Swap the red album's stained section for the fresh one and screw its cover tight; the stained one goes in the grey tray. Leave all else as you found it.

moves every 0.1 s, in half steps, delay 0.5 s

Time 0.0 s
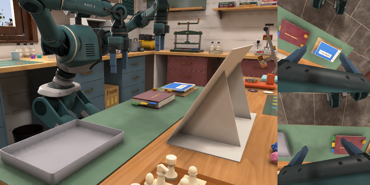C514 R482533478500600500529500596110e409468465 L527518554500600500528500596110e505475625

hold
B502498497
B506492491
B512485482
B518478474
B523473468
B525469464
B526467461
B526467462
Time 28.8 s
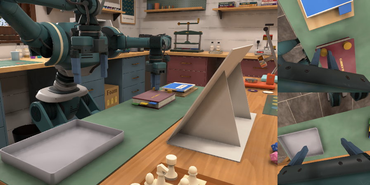C514 R464533427500600500551500586110e390466432 L520562524500600500557500418023e538509598

Re499500502 L500498500500382500500e500496500
Re498508499 L500498500498382499500
L500498500498382499500
L500498500500382500500
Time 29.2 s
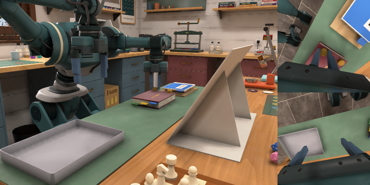C514 R464533427500600500551500586110e390466432 L520562524500600500600500494023e538509598

L500498500499382502500e500496500
L500498500498384499500
L500500500500382500500
L500502500500382500500e499498502
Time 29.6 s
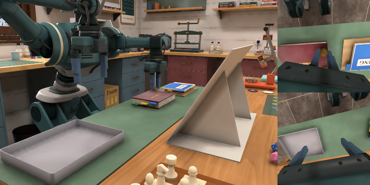C514 R464533427500600500551500586110e390467432 L520562524500600500567500574023e538508598

L500500500498382499500
L500498500498392499500
L500498500500432500500
L500496500500476500500
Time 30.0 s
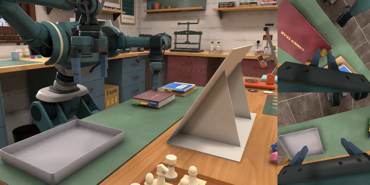C514 R464533427500600500551500586110e390466431 L520562524500600500484500599023e538508598

L500494500
L500492500
L500494500
hold
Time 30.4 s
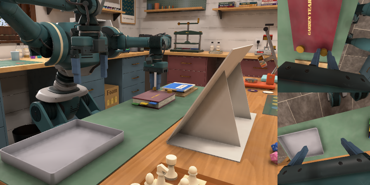C514 R464533427500600500551500586110e390467432 L520561524500600500417500556023e538508598

hold
L505494508
L509490515
L518492528e497490534
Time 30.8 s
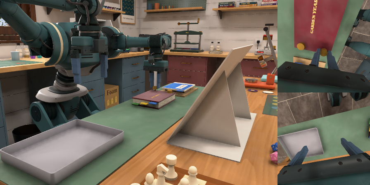C514 R464533427500600500551500586110e390467432 L520560524500600500414500552023e538507598

L523498538
L521514537
L517530530
L509538515
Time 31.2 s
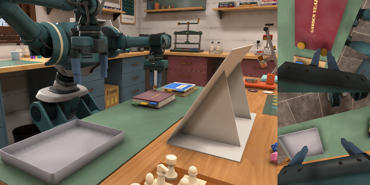C514 R464533427500600500551500586110e390467432 L521559526500600500415500552023e538507598

L504538505
L500534500
L500528500
L500520500
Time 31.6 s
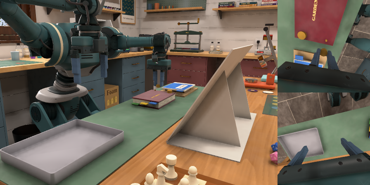C514 R464533427500600500551500586110e390467432 L525561533500600500414500552023e537507607

L500512500500500500513
L500506500
hold
hold
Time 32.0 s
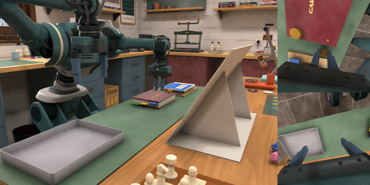C514 R464533427500600500551500586110e390467432 L526569534500600500414500552023e537511609

hold
hold
L500480500
L501456498
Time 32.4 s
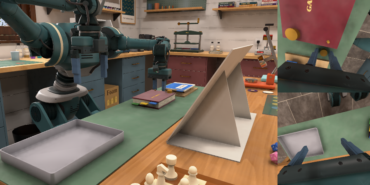C514 R464533427500600500551500586110e390467432 L526571534500600500414500552036e537512609

L503434492
L507424485499506502500e501462487
L508448484502544501500e503472485
L508480484502586501506e503490485
L511496483500606500500e502502482
L511498483500608500500e502502482
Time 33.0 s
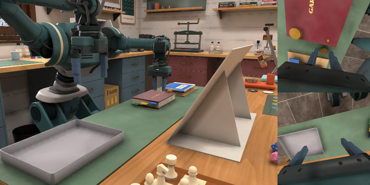C514 R464533427500600500551500586110e390467432 L526567534500600500414500552036e537510609

L508498484500608500500e502502482
L508498484500608500500e502504482
L508498484500608500500e501500487
L508498484500608500500
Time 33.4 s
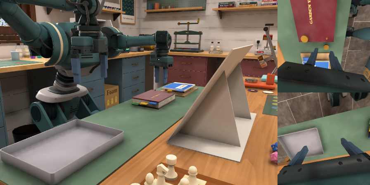C514 R464533427500600500551500586110e390467432 L528556531500600500436500577042e537505605

L510496485501608498500
L510496485501608498500
L507500485500608500500
L506500487500608500500e500498488
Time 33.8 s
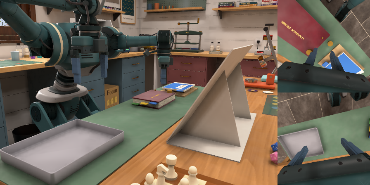C514 R464533427500600500551500586110e390467432 L530555527500600500513500599042e537506602

L507500490500608500500e500498488
L507500490500608500500e500502488
L508502488500608500500e500500486
L506500487501608498500e500498486
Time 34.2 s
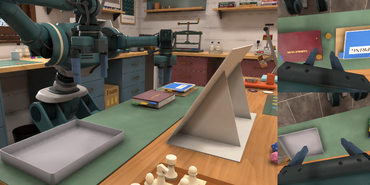C514 R464533427500600500551500586110e390467432 L532554524500600500582500557042e538506598

L505498489501608498500e500502488
L507498490500608500500e500500493
L505502492500608500500
L505502492500608500500
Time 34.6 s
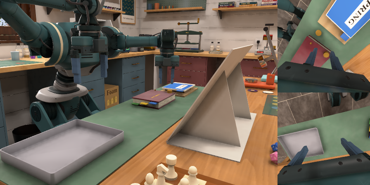C514 R464533427500600500551500586110e390467432 L533554521500600500598500479042e538507596

L503498492500608500500
L502500494500608500500
L504500493500608500500e500498493
L504500493500608500500e500496493
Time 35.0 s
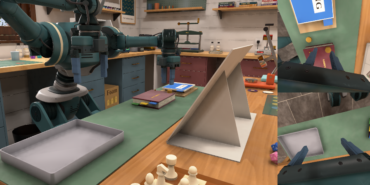C514 R464533427500600500551500586110e390467432 L535554518500600500551500414042e538506593

L503500495500608500500e499496497
L503502495500600500500
L503500495500562500500
L503498495500522500500
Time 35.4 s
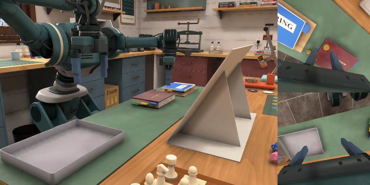C514 R464533427500600500551500586110e390467432 L535554517500600500462500408042e538508592

L502500497
hold
hold
hold
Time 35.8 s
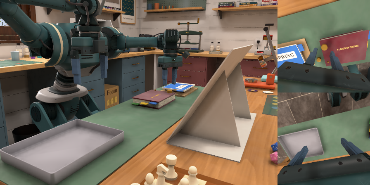C514 R464533427500600500551500586110e390467432 L536555515500600500411500454042e538507591

hold
hold
hold
L501512498500506500500
L499524497500512500500
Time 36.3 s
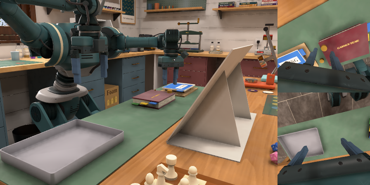C514 R464533427500600500551500586110e390467432 L537554515499600500407499462042e538507590

L499532497500514500500
L498532499500514500500
L500524500501514498500
L500518500500514500474
hold
L500502500500502500500
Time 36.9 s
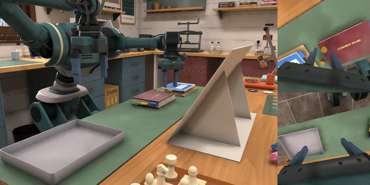C514 R464533427500600500551500586110e390467432 L537558514499600500405499468042e538509590

L500500500
hold
hold
L500500500500500500492
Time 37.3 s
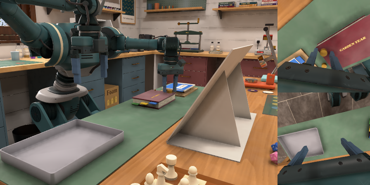C514 R464533427500600500551500586110e390467432 L536563514499600500403499478035e538511590

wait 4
L500500500498452499500
L500502500498402499500e500500500
L500502500500386500500
L500502500500384500500
L500502500500384500500e500500500
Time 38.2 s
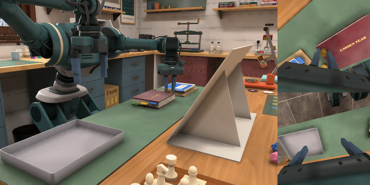C514 R464533427500600500551500586110e390467432 L536563514500600500402500478023e538512590

L500502500500384500500
L500502500500384500500
L498500499500384500500e500500500
L498500499498384499500
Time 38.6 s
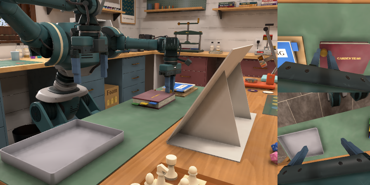C514 R464533427500600500551500586110e390467432 L537563514500600500448500415023e538512590

L498500499498384499500
L499500497498384499500
L499500497498384499500e500498500
L500500500498386499500
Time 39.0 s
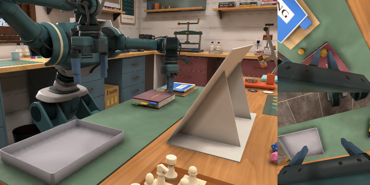C514 R464533427500600500551500586110e390467432 L537563514500600500523500403023e538512590

L500500500498384499500
L500500500498384499500
L501500498498384499500e500502500
L501500498498384499500
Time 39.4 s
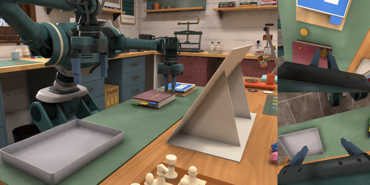C514 R464533427500600500551500586110e390467432 L536563514500600501590500456023e538513589

L501500498498384499500e500500500
L502500501500384500500
L502500501500384500500
L502500501498384499500e501498503
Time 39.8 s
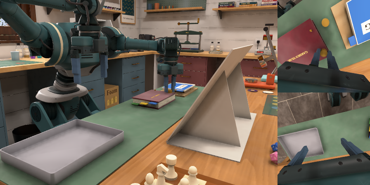C514 R464533427500600500551500586110e390467432 L536563514500600500591500541023e538514589

L502500501498384499500
L502500501498384499500
L500500500498384499500
L500500500498384499500e500500500
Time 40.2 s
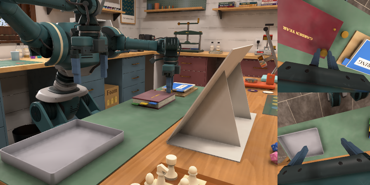C514 R464533427500600500551500586110e390467432 L536563514500600500526500596023e538514589

L500500500498400499510
L500500500500482500506
L500500500500572500500
L500498500500610500500
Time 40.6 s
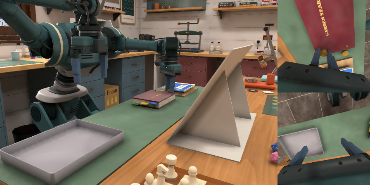C514 R464533427500600500551500586110e390467432 L536563514500600500442500582023e538514589

L500498500500616500500e501492503
L500500500500618500500
L500500500500618500500
L500502500500616500500
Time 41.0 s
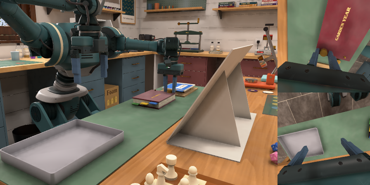C514 R464533427500600500551500586110e390467432 L536563514500600500417499555029e537515589

L500500500502618501500e500496500
L500500500502618501500
L500500500500616500500
L500500500500616500500e501494503
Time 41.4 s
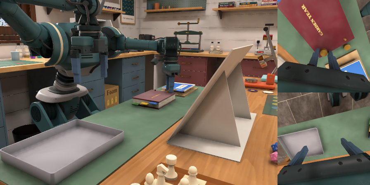C514 R464533427500600500551500586110e390467432 L536563514500600500501500600029e538514590

L500500500500618500500
L500500500500616500500
L500500500501616498500
L500500500501618498500e500492496
